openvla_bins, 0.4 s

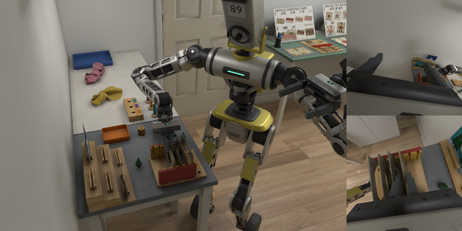R -16 140 1233, 14 99 4, -96 14 -23, 16. L 342 -35 812, -93 35 -11, -30 -53 79, 110. Base. Camera 919, 0 -83 -55

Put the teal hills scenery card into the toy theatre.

103 110 101 129 128 127 37 128 128 128 128 128 128 255 128 128 128
